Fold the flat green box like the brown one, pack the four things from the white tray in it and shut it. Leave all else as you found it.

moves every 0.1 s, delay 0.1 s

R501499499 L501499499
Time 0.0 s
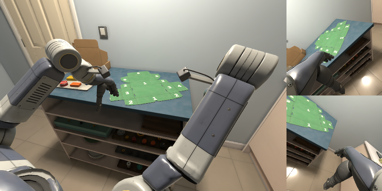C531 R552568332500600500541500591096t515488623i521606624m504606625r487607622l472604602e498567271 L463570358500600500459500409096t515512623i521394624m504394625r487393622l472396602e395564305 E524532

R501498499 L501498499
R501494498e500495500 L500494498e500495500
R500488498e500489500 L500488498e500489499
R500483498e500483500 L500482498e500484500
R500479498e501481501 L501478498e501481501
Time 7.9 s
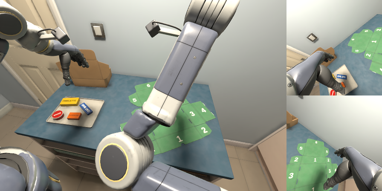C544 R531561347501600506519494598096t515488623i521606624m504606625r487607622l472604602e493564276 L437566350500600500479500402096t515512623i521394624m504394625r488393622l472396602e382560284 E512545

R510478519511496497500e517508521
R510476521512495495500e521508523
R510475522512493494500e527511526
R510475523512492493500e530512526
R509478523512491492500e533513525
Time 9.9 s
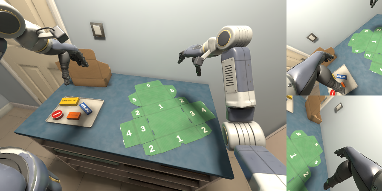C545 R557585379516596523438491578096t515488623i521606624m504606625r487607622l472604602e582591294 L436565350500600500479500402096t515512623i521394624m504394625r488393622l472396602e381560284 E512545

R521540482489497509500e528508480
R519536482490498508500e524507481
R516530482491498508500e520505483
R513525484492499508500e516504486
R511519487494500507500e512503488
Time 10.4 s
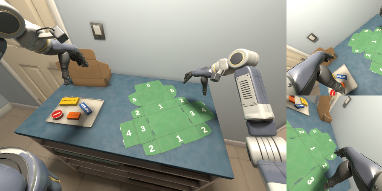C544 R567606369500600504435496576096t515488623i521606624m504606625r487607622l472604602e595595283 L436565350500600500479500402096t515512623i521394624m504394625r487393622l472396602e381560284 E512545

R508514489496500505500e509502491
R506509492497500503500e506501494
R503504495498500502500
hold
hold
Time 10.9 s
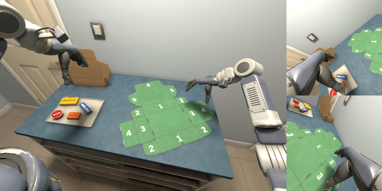C544 R569611365492600498435496576096t515488623i521606624m504606625r487607622l472604602e597596280 L436565350500600500479500402096t515512623i521394624m504394625r487393622l472396602e381560284 E512545

hold
hold
R501499498
R501498498
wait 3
R501504498t500505501i500495501m500494500r500494500l500496502 L516515498500504499500t500495501i500505501m500506500r500506500l500504502
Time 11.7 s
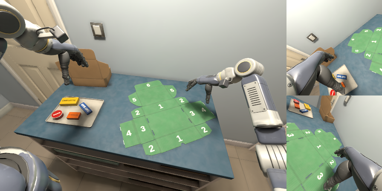C544 R570611365492600498435497576096t515488623i521606624m504606625r487607622l472604602e597596280 L436565350500600500479500402096t515512623i521394624m504394625r488393622l472396602e381560284 E512545

R501508498t500512501i500488501m500488500r500488500l500491505 L532531498500508499500t500489501i500512501m500512500r500512500l500509505
R502510499t500512501i500487501m500488500r500488500 L538537498500509499500t500488501i500513501m500512500r500512500
R502510500t500513500i500489500m500488500r500488500l501494503 L538536497500509499500t500487500i500511500m500512500r500512500l500506503e507522511
R501510499t500512500i500489500m500488500r500488500l501491503 L537536497501510498500t500488500i500511500m500512500r500512500l501509503e508520509
R501510498t500512500i500489500m500488500r500488500l501490502 L536536497501510498500t500488500i500511500m500512500r500512500l501510502
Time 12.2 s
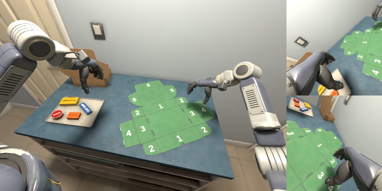C545 R570616365492600498435497576071t515504624i521590626m504591625r488591622l472595607e597598279 L453582349502600499465500406071t515496624i521410626m504409625r488409622l472405607e385571290 E512545

R501510499t500504500i500499500m500499500r500495500 L536536497500509498500t500496500i500501500m500501500r500505500
R501512499t501514499i500495500m500497500r500496500l500494500 L536536497500509499500t500486499i500505500m500503500r500505500l500506500
R501513499t500503500m500496500r500497500l499496500 L536537498500509499500t500497500m500504500l500504500
R501512499 L535537498501509498500t500498500e514520509
R501513499t500504500i500497500m500498500l500499500 L534537497501508498500t500496500i500503500m500502500
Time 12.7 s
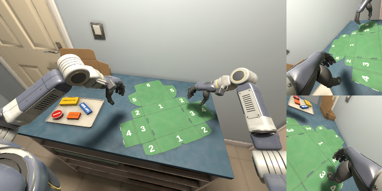C545 R570622365492600498435497576048t515517624i521580626m504581625r488580622l472582609e596601277 L473603348504600498449501414048t515483624i521420626m504419625r488420622l473418609e392583296 E512545

R501514499t500499500i500499500m500499500 L532536497500508499500t500501500i500501500m500501500
R501513499m500499500 L529535498500508499500
R500513499 L527533498501507499500
R500514499 L523531498501506499500
R500514499 L520529498500505499500e511514502
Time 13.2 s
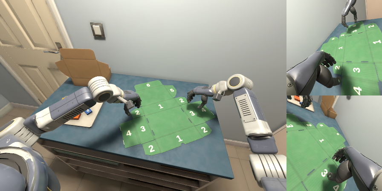C545 R571631365492600498435497576048t515515624i521578626m504579625r488580622l473582609e594604275 L491624347506600498436502423048t515485624i521422626m504421625r488420622l473418609e400594299 E512545

R500514499 L516527498500504499500e509512501
R500514499 L513526499501503499500e508512499
R500514499 L510524499500502499500
R500514499 L507522499500502499500
R500514498 L503519499
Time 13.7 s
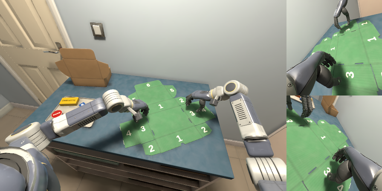C545 R571638365492600498435497576048t515515624i521578626m504579625r488580622l473582609e593607274 L497637347507600497432503427048t515485624i521422626m504421625r488420622l473418609e404600298 E512545

R500514499 L500517498
R500514499 L499515499
R500513499 L500513499
R500508499 L500507499
hold
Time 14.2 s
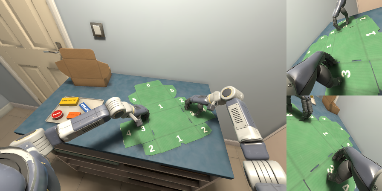C544 R571645366492600498435496576048t515515624i521578626m504579625r488580622l473582609e591609273 L498645347508600498431504428048t515485624i521422626m504421625r488420622l473418609e405604296 E512545

hold
Rt500499500
R499503499499500499500 L500503500499500501500
R499504499496499496500e502493506 L501504499496500504500t501501501
R499505498493500494500e502489509 L501505499493500507500
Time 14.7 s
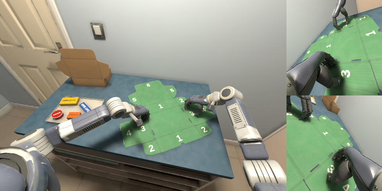C544 R571645366494600497435499576048t515515624i521578626m504579625r488580622l473582609e592608275 L498645348506600496431502428048t515485624i521422626m504421625r488420622l473418609e406603298 E512545

R499506494494502496500 L498505499494501505500t500501500
R498506489496504498500 L495506500497504503500i500499500
R497507483497506499500 L492506502498506502500
R496507480497508500500 L489506504498508502500
R494507478497510500500 L488506507498509501500t500499500m499500502e494491503
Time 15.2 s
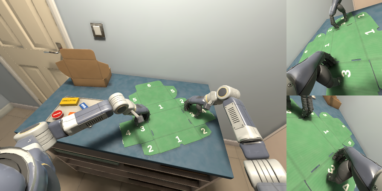C544 R570645362498600493441505580049t515515624i521579626m504579624r488580622l473582609e592611271 L497645349501600492426495433049t515486624i521422625m505421624r488420622l473418609e406599301 E512545

R493507477497511499500m501499502 L487506509498510501500
R492507476497511499500 L487506509499510502500
R492507476497510500500i500500499 L488506508499510502500m499498503
R492507476497510500500 L490506508498510502500m499497503
R491507477497510500500i500501500 L490506508498510502500
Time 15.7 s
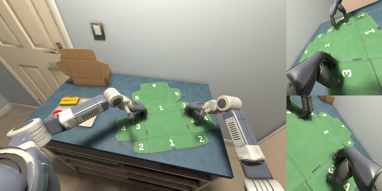C544 R566645350497600494459504591049t515515624i521578625m504579625r488580622l473582609e589620259 L492645353499600492413495450047t515485624i521421626m504424625r488420622l473418609e405595303 E512545

R490507477497511500500m500500502 L490506507498510502500m499495503
R490507476496511500500 L491506507499511502500m499494503
R490507477496510500500 L492507507499510502500m499493503
R490507480497509500500e490509484 L493507506498509502500
R491507483497507501500e491507487 L494506505498507502500m498492503
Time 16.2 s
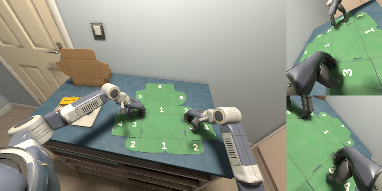C544 R562645340496600495478504597049t515515624i521579625m504579625r488580622l473582609e582627250 L489645357497600492405495468048t515485624i521421626m504424625r488420622l473418609e406594305 E512545

R493507486496506501500 L495506504499506502500
R495507491 Lm498492503
R497507495 Lm499492503
Rm501500502 Lm499491503
hold
R498506497 L498505500
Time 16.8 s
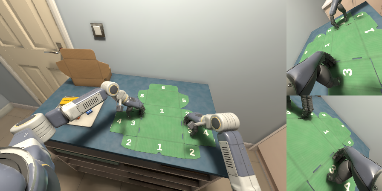C544 R560645337495600495483504598050t515515624i521579625m504579625r488580622l473582609e580628247 L488645358497600493404495473048t515485624i521421626m504423625r488420622l473418609e407594306 E512545

R498501497 L498500500m499490503
R498495497 L499494500
R500491499499499501500 L500491500e499492504
R502489501501498501500 L500489500500499499500m500497500e498492503
R505488503503495501500m500500499 L498488501502498497500m501505498
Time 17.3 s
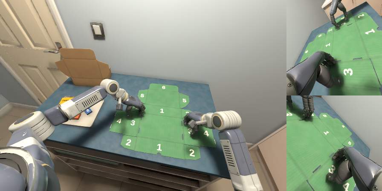C545 R560641336494600494480505598049t515515624i521579625m505579627r488580622l473582609e581627247 L487641358497600492404495472053t515485624i521421626m503414627r488420622l473418609e405591305 E512545

R507489507506492501500m499500498 L496488504503496495500m501507498
R509490511508490502500 L495489507505495493500m501506498
R511491514510488503500 L495491508506495491500m500503499
R512492514511487504500 L495492509506494491500
R512493514511487504500 L495492509506494490500
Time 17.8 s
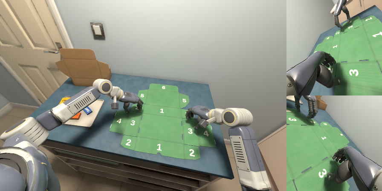C544 R564637343490599507462489592049t515515624i521579625m504579625r488580622l473582609e585625248 L485637362510599501407510464049t515485624i521421626m504421625r488420622l473418609e402595299 E512545

R512493514511488504500 L495493508506495490500
R511493513512488504500 L495494508506495490500
R511494513512488504500 L494494509506495489500
R511495514512488505500 L494494509506495489500
R510495514512489506500 L495495510507496488500
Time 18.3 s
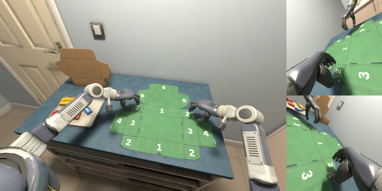C544 R571633353477594526443465574049t515515624i521579625m504579625r488580622l473582609e589622251 L483633369531594516417535457049t515485624i521421626m504421625r488420622l473418609e401604290 E512545

R510496514513491507500 L496497510507497487500
R508499513512492508500 L497499510507498487500
R506502511512494509500 L497502511507500487500
R506506510512495510500 L497506511507503487500
R506509509511497510500 L498509510507504487500
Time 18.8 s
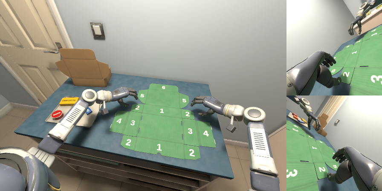C544 R574633361458580542443440556049t515515624i521579625m504579625r488580622l473582609e589621255 L482633376554580527429560464049t515485624i521421626m504421625r488420622l473418609e409615283 E512545

R504507505507499507500 L499507506505503492500
L500502502502501497500
L500499499
Le497497502
R499499499
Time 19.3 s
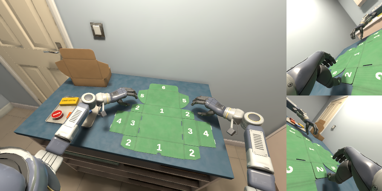C544 R575635362454576545446435554049t515515624i521579625m504579625r488580622l473582609e588621256 L482634377558576528431565467049t515485624i521421626m504421625r488420622l473418609e412617283 E512545

hold
hold
hold
L500499498
hold
L500499498
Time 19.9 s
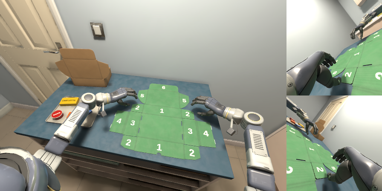C544 R575635362454576545445436554049t515515624i521579625m504579625r488580622l473582609e588621256 L482634377558576528431565467049t515485624i521421626m504421625r488420622l473418609e411617283 E512545

hold
hold
R499509499 L501509500
R497517499 L502518500500501500500
R497517499 L502518500
R499513499 L501512499
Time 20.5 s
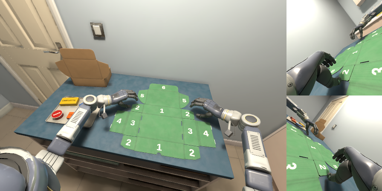C544 R574640362454576545445436554049t515515624i521579625m504579625r488580622l473582609e586622256 L483640377558576527431564467049t515485624i521421626m504421625r488420622l473418609e414618283 E512545

R499507498 L501506498
R499502498 L500502499t500501500
hold
hold
R497501500t501497501 L503501499t500503500
R494500500t501496501e502500499 L506500499t500504500
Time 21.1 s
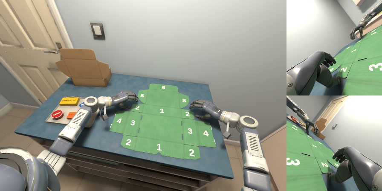C544 R574642362454576545445436554047t515517624i521579625m504579625r488580622l473582609e586622256 L483642377558576527431564467047t515483624i521421626m504421625r488420622l473418609e414619283 E512545

R490500501 L510499498
R488497501 L512497497t501504501
R489489500t501497500 L510488497
R490479500 L509479497e493493505
R486471501t505505500 L514471496t505495500
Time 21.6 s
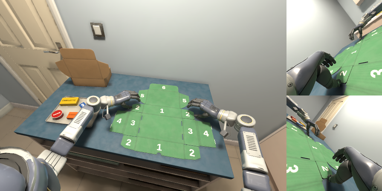C544 R570638362455577545445436554057t511507624i521579625m504579625r488580622l473582609e586623255 L487638377558577528430564467057t511493625i521421626m504421625r488420622l473418609e413618284 E512545

R479470502t506508500 L522470494t506491500
R469476503t508512500 L531475492t508488500
R462485505t510514500 L538484491t510484500
R457500507t512516500 L544499491t513482500e510500511
R458513509t510509500 L543512494t511489500
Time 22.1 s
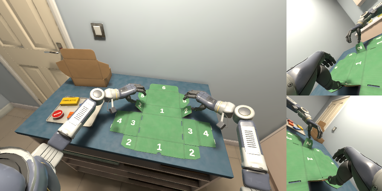C544 R557625365456577545444436554046t514518623i521579625m504579625r488580622l473582609e585623259 L500625375557577528430564468047t513483624i521421626m504421625r488420622l473418609e413615291 E512545

R465518507t505502501 L536518495
R472520502t501500501 L528521493t502500500
R480523499t499499501 L518523493t500502500
R487524499t498497500e495503499 L511523495t498503501
R495517500t497496500 L506516498t497505501
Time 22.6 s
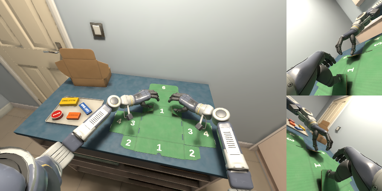C544 R542636367454577545445436554043t520521624i521579625m504579625r488580622l473582609e578626256 L515636371558577527431564467043t520479624i521421626m504421625r488420622l473418609e421620289 E512545

Rt497495500 L502507500t497505501
R502497499 L498497500t497505500
R504490497t496494501 L494490499t496506500e492494503
R511474492t497494500 L487474496t496506500
R515462485t497496500 L481462491
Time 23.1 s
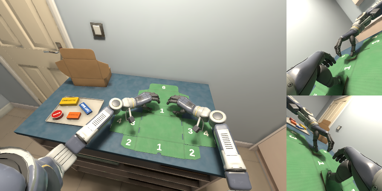C545 R542636366454577545445436554048t516516625i521579625m504579625r488580622l473582609e579626255 L514636371558577527431564467048t516484624i521421626m504421625r488420622l473418609e418618289 E512545

R511464472t499499500 L480464476t499501500
R506475461t500501500 L481475464t500499500e477498476
R510487460 L478486466e482502472
R518495467499500500500t501501500 L473495475
R530501474499500499500 L464502485499501501500
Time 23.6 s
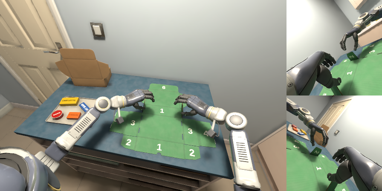C544 R550622349455577546446436554050t514514625i521579625m504579625r488580622l473582609e577630245 L501622357558576528431565467050t514486624i521421626m504421625r488420622l473418609e408618276 E512545

R541504478499499499500 L455505492499501502500
R547507480498499499500 L449506496499500502500e490497478
R549508481498500499500 L448507498499500502500e489495483
R547510483498500499500 L450511499499501502500e492496487
R543514485499500498500 L454515500499501502500e495498490
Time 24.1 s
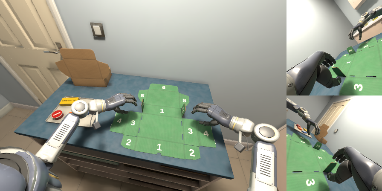C544 R575627338456579543444438556050t515514625i521579625m504579625r488580622l473582609e580629241 L474627355556579527429562467050t514486624i521421626m504421625r488420622l473418609e404618264 E512545

R541521487 L457521502e497498493
R538524489499500499500 L461524502499500501500e498499496
R523515493 L476515501
R507505497 L492505500
hold
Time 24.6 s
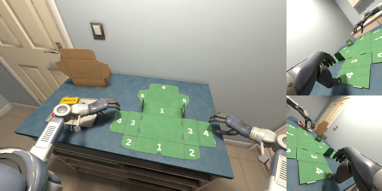C544 R589635333457580543444439556050t515514625i521579625m504579625r488580622l473582609e584627240 L459635356555580526428561466050t514486624i521421626m504421625r488420622l473418609e403618261 E512545

hold
hold
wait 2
R499500500
hold
hold
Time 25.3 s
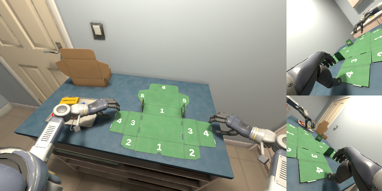C544 R589635334457580543443440556050t515514625i521579625m504579625r488580622l473582609e584627240 L459635356555580526428560466050t514486624i521421626m504421625r488420622l473418609e403618261 E512545

hold
R500511499 L501511499
R499522499 L502522499
R498518500 L502518499
R499507500 L501508499
R498502499 L502502499
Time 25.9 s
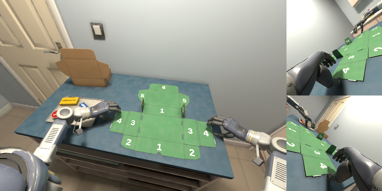C544 R589642334457580543443440556047t515516624i521579625m504579625r488580622l473582609e583628240 L459642356555580526428561466048t514484624i521421626m504421625r488420622l473418609e406620261 E512545

R496502500 L504501499t501501500
R492501501e500500498 L507501498
R490500501t501497500e499501497 L509500498t501502500
R492497500500499501500t501497500 L508496498
R493493500501498502500t503499500 L507492497501501498500t503500501
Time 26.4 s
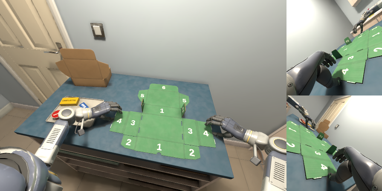C544 R586641334458580542443440556051t511513624i521579625m504579625r488580622l473582609e583628239 L462641356554580526428560466052t512488624i521421626m504421625r488420622l473418609e406620261 E512545

R494485500503496504500t505501500 L505484497502504496500e496497503
R493477498504495505500t506505500 L506477496502506494500t505494500e494495507
R488474498503495504500t507508500 L511475495502505495500t506491500e496496507
R483476500502495503500t508510501 L517477494501505496500t507489500
R480482502501496503500t509513501 L519481494t509486500
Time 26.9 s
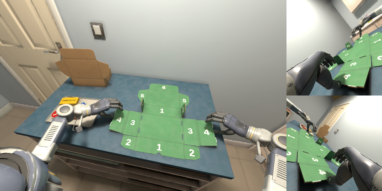C544 R583630334451576543442435549058t510506624i521579625m504579625r488580622l473582609e585627241 L465630355560576524429565473059t510495624i521421626m504421625r488420622l473418609e404618263 E512545

R482489502t510515500 L519488495500502497500t510484500
R489498501t511518500 L512498497t511483500
R498508500500500502500t512518500 L503508500499500498500t512483499
R508520500499502501500t511513500 L493520503498498500500t511489499
R516527499498503500500t507505500 L485527503498497501500t508497500
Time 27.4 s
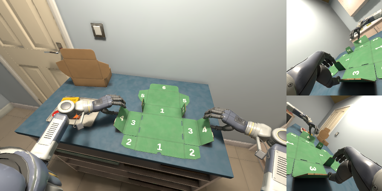C544 R583629335451576543442435549040t518524623i521579625m504579625r488580622l473582609e585627242 L466629355560576524429565473037t518473622i521421626m504421625r488420622l473418609e404618264 E512545

R518526498499503500500t505499501 L482526503499497501500t505504502e503503495
R517519496t504495501 L483518501t505508503e500501495
R510501485500502501500t503495501 L486501488500498499500t504507502e501502484
R503486473500504500500t499494500 L489486475500497499500t499507501
R497485472t495494500 L494485474500497500500t494505500
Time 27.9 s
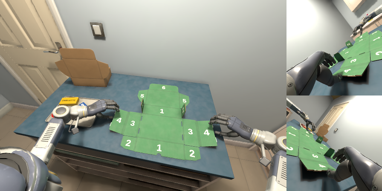C545 R589635329453577544444436553043t521521624i521579625m504579625r488580622l473582609e582628236 L457635351559577526430564469045t522481625i521421626m504421625r488420622l473418609e405620255 E512545

R495492480t494495500 L499493480
R495498488 L501498486500500500500t496502499
R495499490 L501499488
R495498488 L501498487t499501500
R494497486 L503493487502501500500e525515495
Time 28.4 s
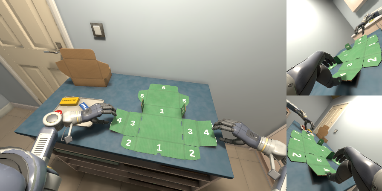C544 R587632321454577545445436554049t515515624i521579625m504579625r488580622l473582609e576631234 L457632343558577527430564467049t516485624i521421626m504421625r488420622l473418609e409622247 E512545

R493497486500501500500 L503494486501500500500e560531505
R484498485 L510500479e582533506
R471499483 L522503473498500500500e590523506
R463505486 L531506475
R458514495 L537514481e581499504
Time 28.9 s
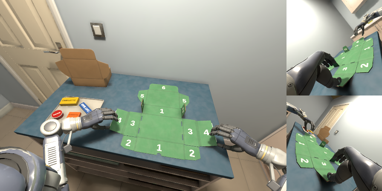C544 R575631312455577545445436554049t515515624i521579625m504579625r488580622l473582609e561634231 L465631331558576528431565467050t515486625i521421626m504421625r488420622l473418609e451635250 E512545

R466515501 L531515489e555494499
R483507501 L517509494e522496496
Le502499498
hold
hold
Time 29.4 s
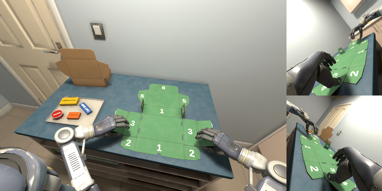C544 R566636313455577545445436554049t515515624i521579625m504579625r488580622l473582609e553635229 L474635329558577527431564468050t515486625i521421626m504421625r488420622l473418609e465633250 E512545

hold
R500500499
R500500499 L499500500
hold
hold
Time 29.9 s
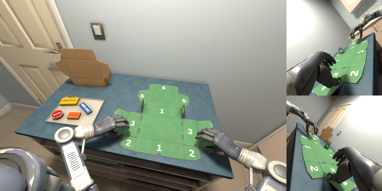C544 R566636313455577545445436554049t515515624i521579625m504579625r488580622l473582609e553635230 L474636329558577527430564468050t515486625i521421626m504421625r488420622l473418609e465633250 E512545

hold
R497509498 L500509497
R495518497 L501518495500499500500e510498496
R496516497500499501500 L502516496e507499494
R497509499 L503508497e502499496
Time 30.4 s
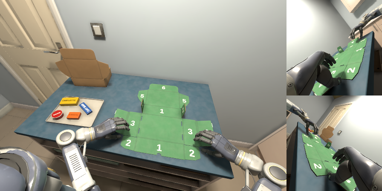C544 R565641312454577545445436554049t515515624i521579625m504579625r488580622l473582609e550635229 L474641328558577528431564467050t515486625i521421626m504421625r488420622l473418609e468632248 E512545

R494503500500500500500 L506503498e503499496
R489500501 L510501498e505498495
R489495501 L509495498e502499494
R490489501t501498500 L509489498e498500495
R489479502t503502500 L510479498
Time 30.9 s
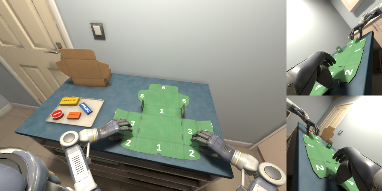C544 R561638313455577545445436554056t511508624i521579625m504579625r488580622l473582609e548634229 L478638327557577528430563467055t511491624i521421626m504421625r488420622l473418609e468632246 E512545

R486472501t505505500 L513471496t504494500
R478471501t506509501 L521471495t506491500
R470475503t508512501 L529476494t508489500
R463485506t511514501 L536485493t511486500
R458498508t515517501 L542497494t515484500e526489484
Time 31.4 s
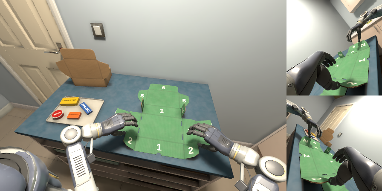C544 R552625315456578545444437554056t507508624i521579625m504579625r488580622l473582609e547634229 L488626326556578528429562467054t507490623i521421626m504421625r488420622l473418609e470631244 E512545

R457511510t515516500 L544510496t514488500e532485480
R463518509t510502500e465493491 L538517497t508499501e528484480
R471520504t504500500 L527520495t503501501e521486483
R479523501t501498500 L518524495t501502501e515488487
R487522500t499496500 L511522496t499503501e509492492
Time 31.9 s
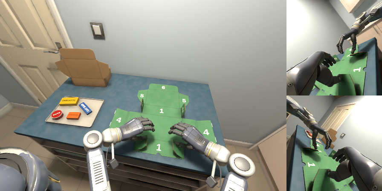C544 R534635318454577545445436554041t522523624i521579625m504579625r488580622l473582609e531631224 L505635322558577527431564467043t521479624i521421626m504421625r488420622l473418609e483624233 E512545

R494517500t497495500 L506517498t498504501e504496496
R498510500t496494500 L502509499t497505500e501499499
R500501499t495494500 L499501499t496505500
R507488499t495493501 L493488498t496507500
R513475499t495493501 L486474495t496507500
